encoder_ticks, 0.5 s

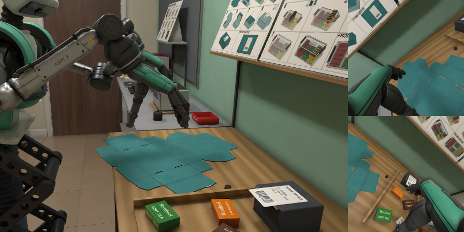R joints -4 69 40 123 72 -87 18, 434 -409 259, 0 0 -100, 100 0 0, 96, tips 15 -12 123, 21 106 124, 4 106 125, -13 107 122, -28 104 102. L joints 72 11 -50 108 29 -115 59, 497 -17 259, 0 0 -100, -100 0 0, 96, tips 15 12 123, 21 -106 124, 4 -103 125, -12 -105 122, -28 -104 102. Torso joints 216. Base. Camera 313 -1041 459, 24 93 -28, 97 -24 3
2000,2838,2499,3443,2871,1060,2258,96,15,-12,123,21,106,124,4,106,125,-13,107,122,-28,104,102,2870,2170,1480,3280,2383,737,2714,96,15,12,123,21,-106,124,4,-103,125,-12,-105,122,-28,-104,102,216,0,0,2048

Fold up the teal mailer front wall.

2000,2838,2499,3443,2871,1060,2258,96,15,-12,123,21,106,124,4,106,125,-13,107,122,-28,104,102,2870,2170,1480,3279,2383,737,2714,72,15,12,123,16,-106,124,6,-43,75,-11,-39,68,-22,-39,61,216,0,0,2048
